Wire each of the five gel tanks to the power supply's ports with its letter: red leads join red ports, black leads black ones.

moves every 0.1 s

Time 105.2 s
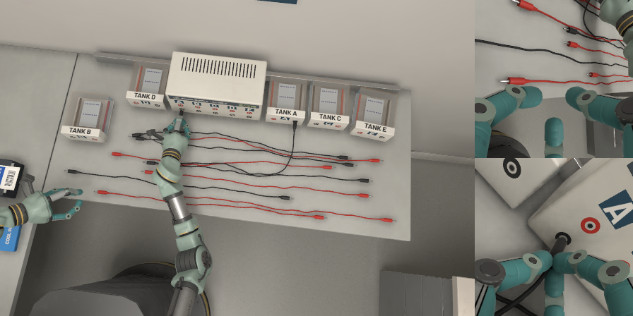C575 R449800364505541591595469508004t500489646i507504645m491506646e469785244 L376777294564564541554423535026t500521647i518490647m482490646e274733242

R500498499t500506497i494496497m506496497
R501499502t500517490i480488486m520488486
R502499504t500520488i477486482m524486482
R503497505t500515492i483490488m518489487
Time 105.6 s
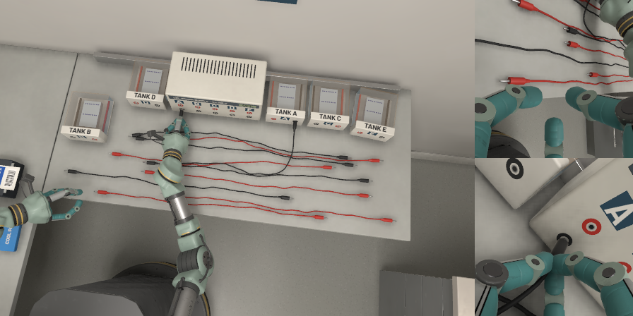C575 R449800364504540591595469510000t500492645i503502644m493504645e469785244 L376777294564564541554423535026t500521647i518490647m482490646e274733242

R503495506t500512494i487492491m515491490
R504495508t500510495i489493493m513492492
R503496509t500509495i491494494m511493493
R503497509t500505498i496498498m506497497
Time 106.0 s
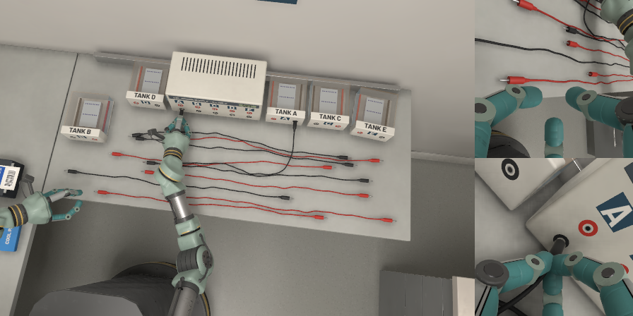C575 R449800365504541591595469510000t500492646i503502644m492503645e469784245 L376777293564564542554423535026t500521647i518490647m482490646e274733242

R502497508t500504498i498499499m505499498
R502497507
hold
Rt500506498i498499500m508498497
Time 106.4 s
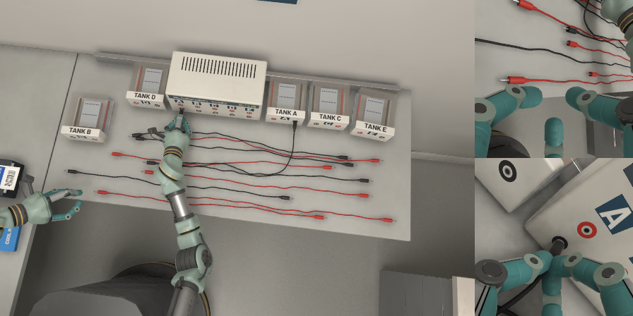C575 R449800366504541591594469510000t500491646i502501642m491503646e469783246 L376777293564564542554423535026t500521647i518490647m482490646e274733242

Rt500507497i497498499m509497496
Rt500508496i496498498m510497495
Ri495497498m511496494
Rt500508496
R503496506t500509496
R503495507i494496497m512496493
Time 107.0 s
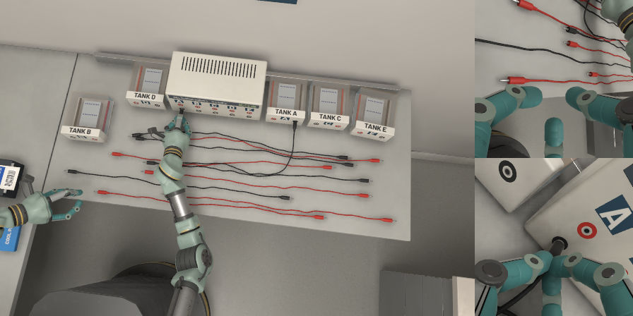C575 R449799366504541591594469510000t500491646i502501642m491503646e469783246 L376777293564564542554423535026t500521647i518490647m482490646e274733242

R503496508
R501497507m512496494
R501498505i495497498
R502498504m511496494
R503498504
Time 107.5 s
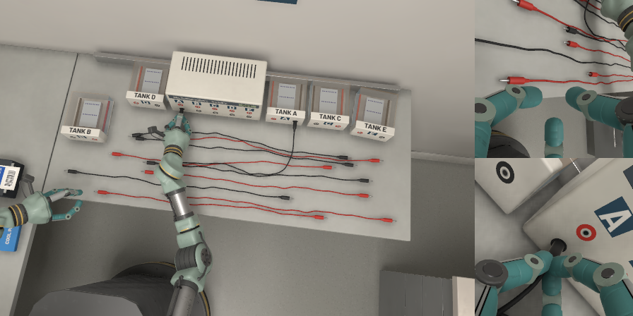C575 R449799367503541591594469510000t500491646i502501642m491503646e469782246 L376777293564564542554423535026t500521647i518490647m482490646e274733242

R504497504t500508496i496497498
Rm510497495
R503497505
R502497505
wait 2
R501498500
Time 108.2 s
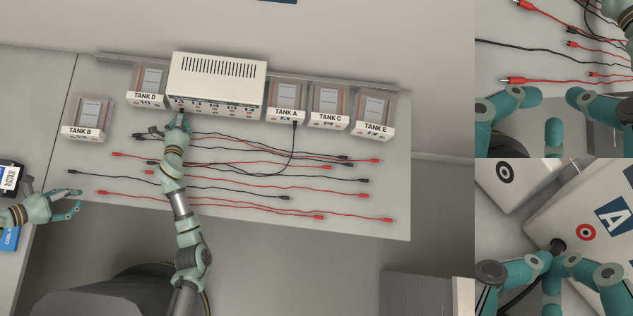C575 R450799367503541591594469510000t500491646i502501642m491503646e469782246 L376777293564564542554423535026t500521647i518490647m482490646e274733242

R500498496t500503498i501500500m506499497e503501499
R500498492500500500500t500495500i509505503m498504500
R500495488t500489501i515508504m492507501 L502499500499499500500
R500487483499495499500t500489501i514508504m491507501 L506497502496495499500
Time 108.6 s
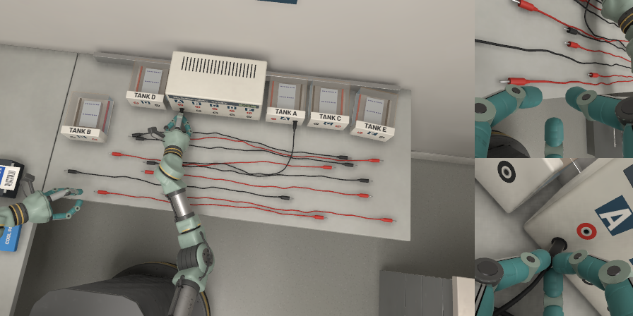C575 R449799366503541591594469510009t500486646i509505645m489506646e470783245 L376778294564564541554424535026t500521647i518490647m482490646e274733242

R502477478498490498500m493504501 L512496505492489499500
R504475473497483496500t500498500 L518496510489485498500
R505478468496478494500 L523496514487482498500
R505483464495475493500 L526496517486482498500
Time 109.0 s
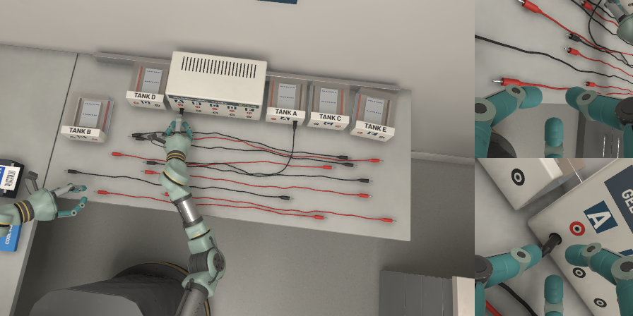C575 R450794360495542590592467520025t500479647i518510647m482510647e480783242 L379777296561567543549426546026t500521647i518490647m482490646e279733248

R505485462495474493500 L527495517486481498500
R505487461495473493500 L527495518486481498500
R505489460495473493500 L527495517486481498500
R506489461495472493500 L527495518486481498500
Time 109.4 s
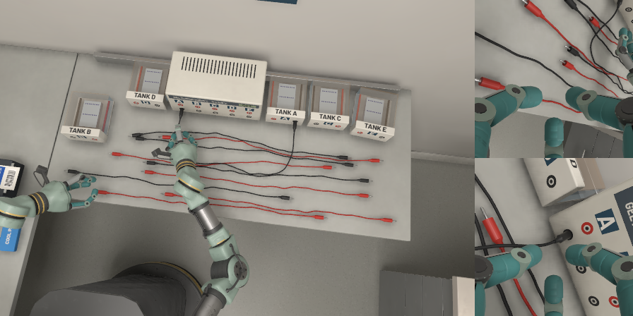C575 R451790349476548584581462545026t500479647i518510647m482510647e497778237 L387776302554572543536433565026t500521647i518490647m482490646e289731258

R506490461494472493500 L527495518485481498500
R506490461494472494500 L527495518485481498500
R506490461494473494500 L527495518486481498500
R506491461495473494500 L527495518486481498500
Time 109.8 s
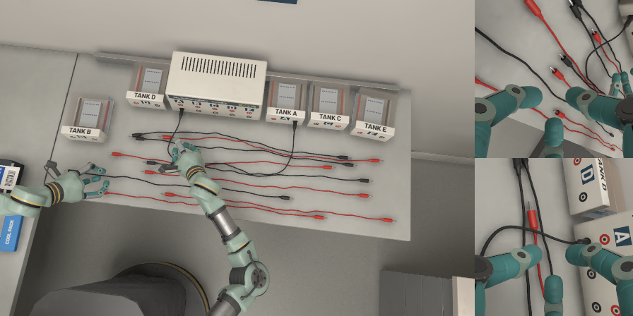C575 R452788336455556570559460570026t500479647i518510647m482510647e510769233 L396775308547578541518446582026t500521647i518490647m482490646e300727266

R505491462495473493500 L526495518486481498500
R505491462495473493500 L526495518486482497500
R504490462495473493500 L526495518486482497500
R504491462495473493500 L525495518486482497500
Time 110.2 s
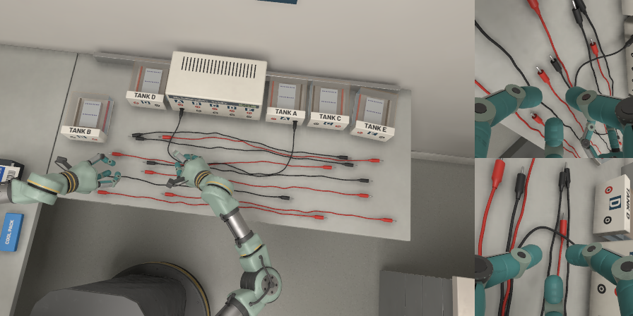C575 R454786324443563553534460585026t500479647i518510647m482510647e517762231 L403775314542583538500458591026t500521647i518490647m482490646e311723271

R503491463495472493500 L524495517486481498500
R503492467495472494500 L521496515486481498500
R503492472495474494500 L518496513487482498500
R502494481496481495500 L512497508490487498500
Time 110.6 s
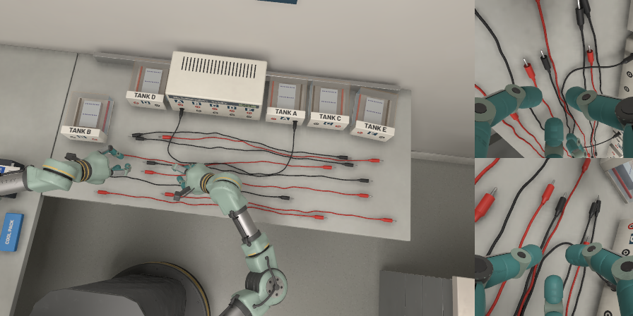C575 R455784314436569532506463593026t500479647i518510647m482510647e520757231 L410774319537587533481472594026t500521647i518490647m482490646e322720275

R500496489497488497500 L506497504494492499500
hold
hold
hold
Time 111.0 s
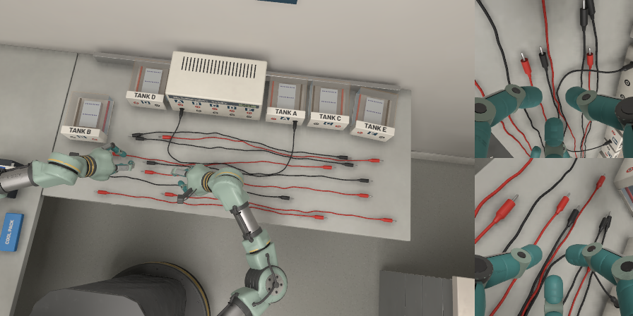C575 R455784311434572524496465594026t500479647i518510647m482510647e519755232 L412774320535588531474478594026t500521647i518490647m482490646e326719276

L499499499
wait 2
R498498499 L498499499
L497500500
R497498500
R498499500
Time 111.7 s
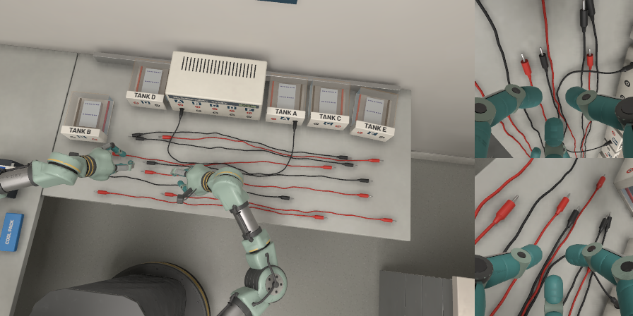C575 R455784311434572523496465594026t500479647i518510647m482510647e519755233 L412774321535588531474478594026t500521647i518490647m482490646e325719276

hold
R499499499
hold
hold
B503500502
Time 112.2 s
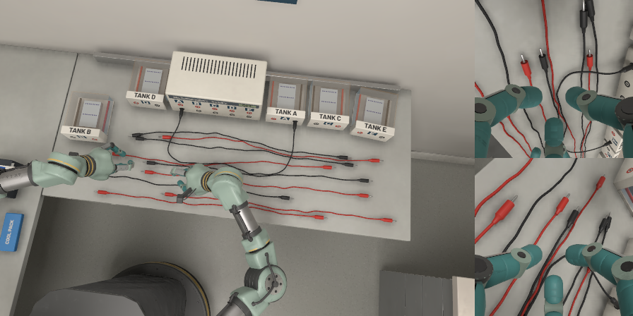C575 R455784311434572523496465594026t500479647i518510647m482510647e519755233 L411774321535588531474478594026t500521647i518490647m482490646e325719276

B511499508
B522499516
B533499525
B541499530
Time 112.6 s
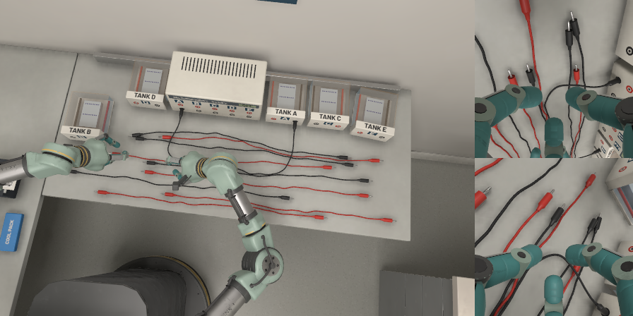C575 R449784323433572520491465593026t500479647i518510647m482510647e517755245 L405774331533588533469477592026t500521647i518490647m482490646e323720280

B546498534
B546498534
B543498532
L499496495 B536499527
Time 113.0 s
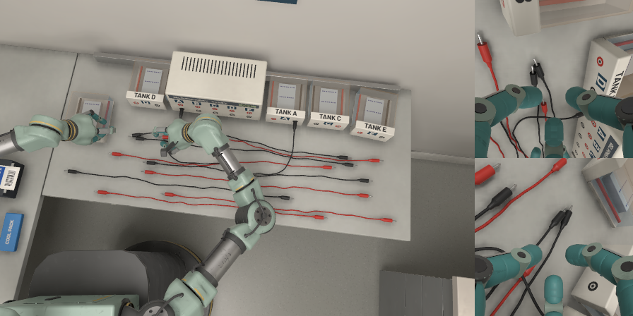C575 R437784346432572514482466592026t500479647i518510647m482510647e513755274 L393774349530589535461478589026t500521647i518490647m482490646e315719291

B527499520
L499497496 B515500511
hold
hold
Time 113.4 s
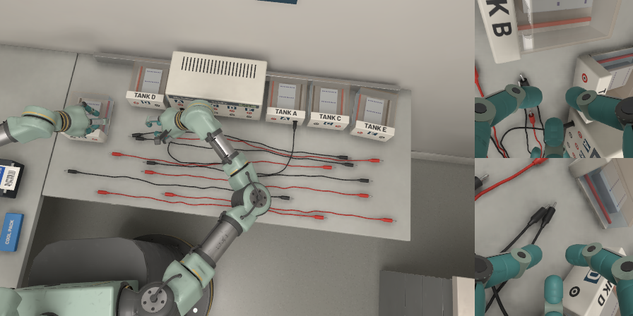C575 R433784352431572512480466592026t500479647i518510647m482510647e510755286 L388774354529588536458478588026t500521647i518490647m482490646e311719295

hold
hold
hold
hold
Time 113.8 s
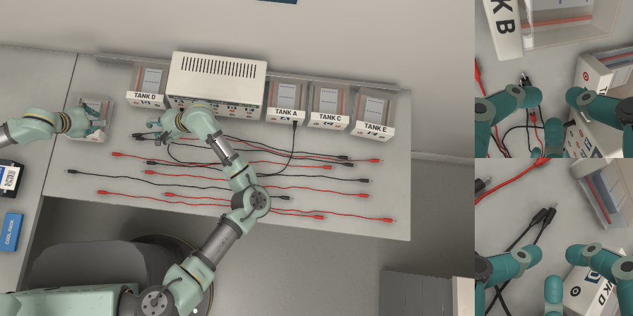C575 R433784352431572512480465592026t500479647i518510647m482510647e509755286 L388774354529588536458478588026t500521647i518490647m482490646e311719295

hold
hold
hold
hold
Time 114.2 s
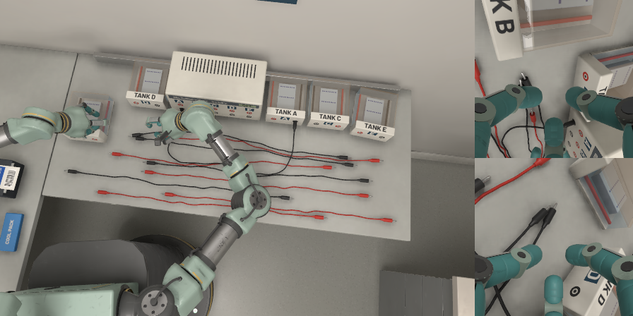C575 R433784352431572512480465592026t500479647i518510647m482510647e510755286 L388774354529588536458478588026t500521647i518490647m482490646e311719295

hold
hold
R492503505 L506507506495494498500
R485508511 L513515514491487497500
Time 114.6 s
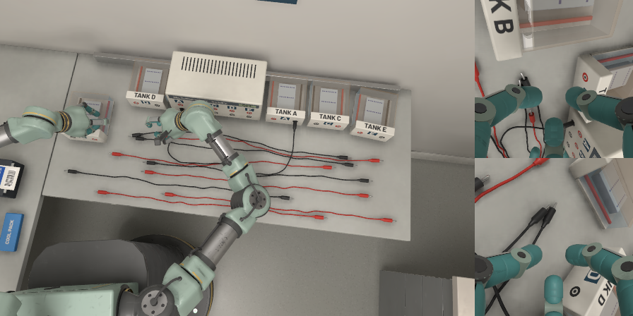C575 R432784353431572512480465592026t500479647i518510647m482510647e509755286 L389775355529589535456480587026t500521647i518490647m482490646e312719295

R477514517 L521525522487482495500
R473519522 L525531527485479495500
R472523523 L526535528484479494500
R472525521 L525536528484479494500
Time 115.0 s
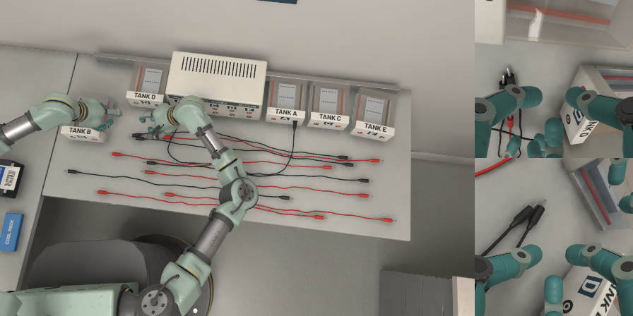C575 R424790359431572511479466592026t500479647i518510647m482510647e501758291 L396784363528592527438496578026t500521647i518490647m482490646e325724300

R476526516 L521538522486480494500
R481525510 L517537517488483495500
R488518505 L510528509492488497500
L505516504
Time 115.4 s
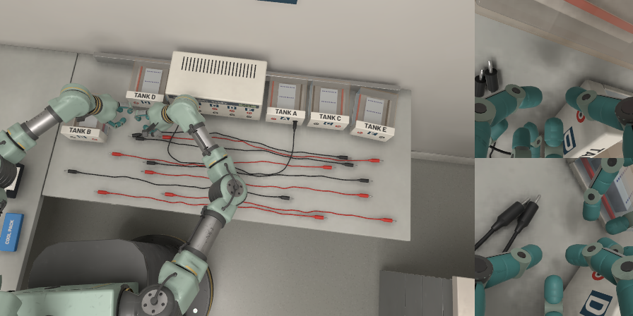C575 R419797363431572512479466592026t500479647i518510647m482510647e493761294 L401794368528594520426508567026t500521647i518490647m482490646e339732302

hold
hold
hold
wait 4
L499497498
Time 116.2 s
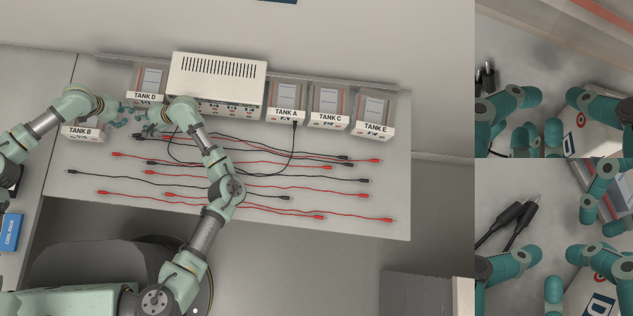C575 R419798363431572512480465592026t500479647i518510647m482510647e492762294 L402796369528594519425509565026t500521647i518490647m482490646e341733302

hold
hold
R509490496503497498500 L493485498497496499500
R517483493507494496500 L487472497494492497500
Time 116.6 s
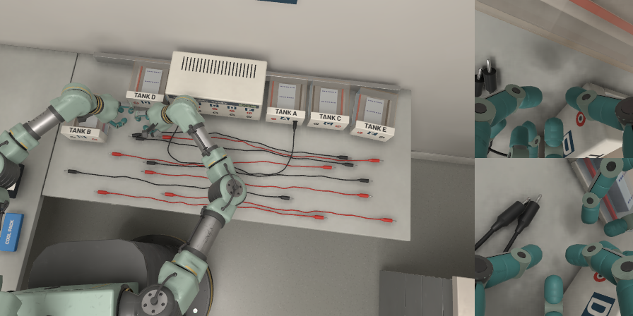C575 R419798363431572512479465591026t500479647i518510647m482510647e493762294 L401796368528594519425509565026t500521647i518490647m482490646e340733302

R522476488512489494500 L486458495490486496500
R520473483515485493500 L490453491487483494500
R515473479517483492500 L495450488485480493500e501469500
R511473477518482491500 L499450486484479493500e503470499
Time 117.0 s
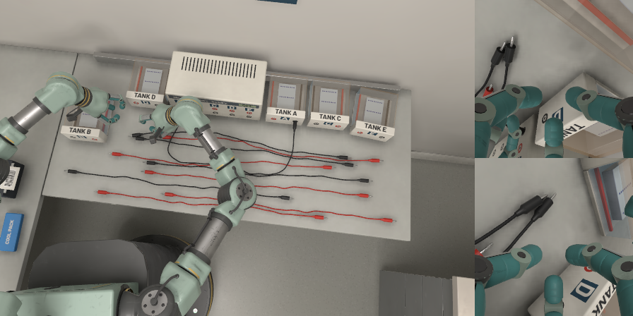C575 R426790358435575514463453580026t500479647i518510647m482510647e500759291 L398781366531594512415522548026t500521647i518490647m482490646e338725302

R508474475518482491500 L501450485484478493500
R505474474519481491500 L504450484484478493500
R504475472519481491500 L505451482484479493500
R503475472519481491500 L508452481484479493500
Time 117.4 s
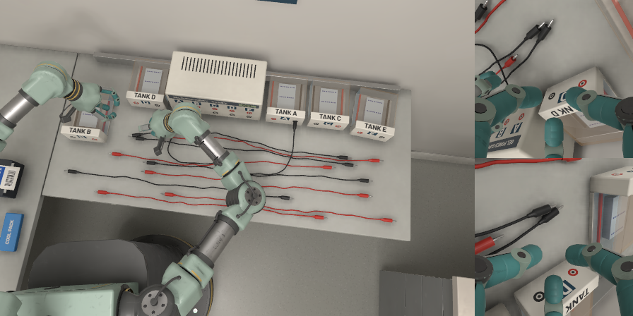C575 R428783351439578517445444561026t500479647i518510647m482510647e506756288 L400767362536593504409535523026t500521647i518490647m482490646e337716301

R504476471518482491500 L511455478483479493500
R505477471518482491500 L515460476483479493500
R508479471518482491500 L521472473483479493500e502493499
R511482472518481491500 L526488472484479493500e499502500
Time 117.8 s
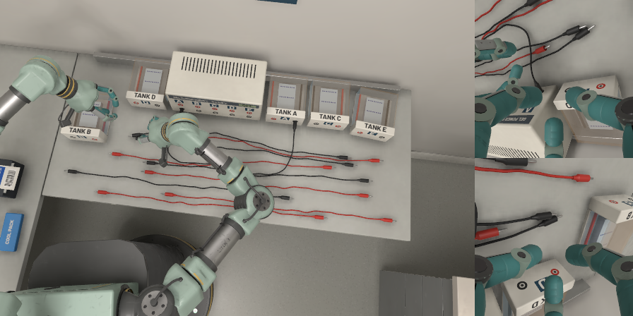C575 R430777343443579521430440538026t500479647i518510647m482510647e512753285 L405756355543590497410543496026t500521647i518490647m482490646e337710300

R517490476518481491500 L526508476484479493500e499512502
R521499483518481491500 L524525482484478493500
R521510494518481491500 L519537489484478493500
R519517504519481491500 L515544495484478493500
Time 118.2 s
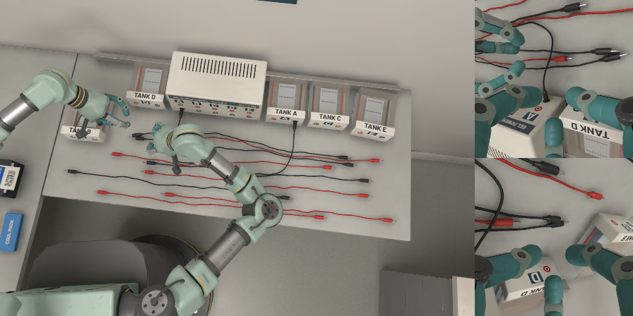C575 R437777338446580525420442511026t500479647i518510647m482510647e517753280 L413762350551586493417546469026t500521647i518490647m482490646e336714301

R515522512519482491500 L511547498484479493500e502543504
R512524516519482491500 L508549501484479492500
R510525518519482491500 L507549501484479492500
R508526519519482491500 L507549501484478492500
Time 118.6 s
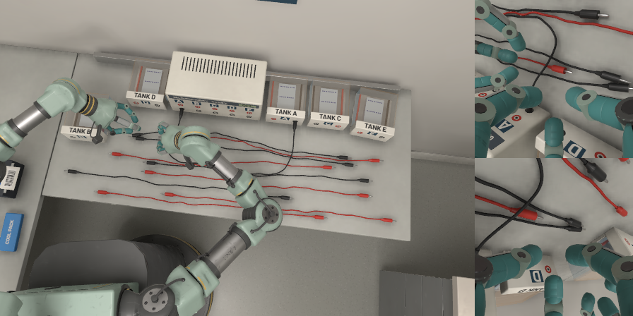C575 R440783343447579530415448488026t500479647i518510647m482510647e518758277 L416775350558581491428545447026t500521647i518490647m482490646e335726302

R507527518519482491500 L507549501484478493500
R505528517519482491500 L507549501484479493500
R502529513517483491500 L508546500485480494500
R500527510515485492500 L508541500487482494500
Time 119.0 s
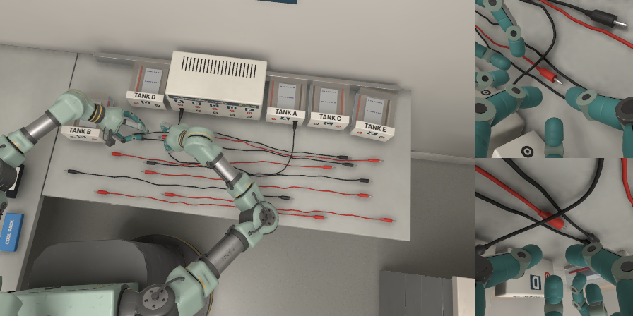C575 R442793349448578536416462460026t500479647i518510647m482510647e516765275 L419792351566574492448538424026t500521647i518490647m482490646e335738301

R499520506511490495500 L506529499491487496500
hold
hold
R499500499501499499500
